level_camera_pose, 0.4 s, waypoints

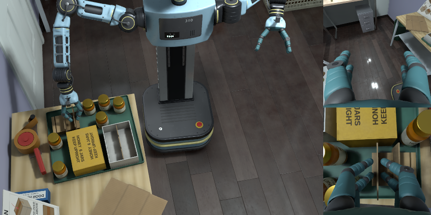R -461 1703 1073, 11 89 -44, -97 0 -24, 15, tips 19 -15 131, 19 15 131, -19 16 132, -19 -15 131. L 433 1401 1209, -10 57 -81, -99 4 16, 112, tips 19 66 131, 19 -66 131, -19 -66 131, -19 66 131. Base. Camera 2547, -2 84 55, 100 3 0
R385926518511589456403500476015t500500500i500500500m500500500r500500500 L608850552490557419401504516112t500500500i500500500m500500500r500500500 B500500500

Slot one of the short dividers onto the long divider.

R385926518511589456403500476005t500505500i500494500m500494500r500506500
